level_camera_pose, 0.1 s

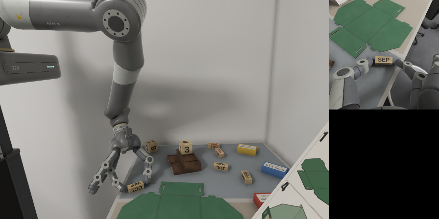R -125 367 531, 27 71 -65, -91 -3 -41, 62, tips 0 -44 176, 30 125 156, 0 41 178, -30 125 157. Base. Camera 392, -2 24 97, 100 6 0
R469592383527571435409497459062t500500500i500500500m500500500r500500500 B500500500

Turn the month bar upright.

R469592383527571435409497459058t500505500i500501499m500495500
